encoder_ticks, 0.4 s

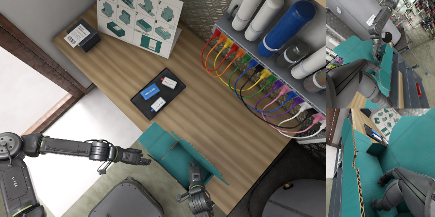R joints 61 32 -84 95 46 -46 28, 536 -24 15, 6 1 -100, 72 69 5, 38, tips 11 14 104, 20 64 105, 6 64 105, -8 34 55, -18 33 50. L joints 62 79 -87 128 75 -24 -9, 407 185 89, 16 -18 -97, -52 82 -23, 81, tips 12 10 103, 20 -86 105, 6 -90 105, -8 -33 56, -18 -33 50. Torso joints 706. Base. Camera 492 118 1059, 16 15 -98, 70 -72 0
2748,2410,1087,3126,2569,1520,2366,38,11,14,104,20,64,105,6,64,105,-8,34,55,-18,33,50,2753,2942,1057,3510,2901,1773,1945,81,12,10,103,20,-86,105,6,-90,105,-8,-33,56,-18,-33,50,706,0,0,2048

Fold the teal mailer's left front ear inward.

2732,2409,1084,3113,2553,1542,2366,38,14,15,106,20,64,105,6,64,105,-8,34,55,-17,33,50,2634,2934,1015,3442,2780,1941,1999,81,12,10,104,20,-88,104,6,-89,105,-8,-34,56,-18,-33,51,705,0,0,2048
